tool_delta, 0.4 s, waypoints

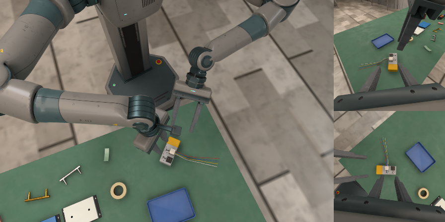R -9 734 166, 19 98 -9, -48 1 -88, 38. L 69 759 244, -21 70 -68, -97 -6 23, 63. Camera 1696, 1 93 37, 100 -1 0

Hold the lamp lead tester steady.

R515484547502506488500 L490514558492518517500
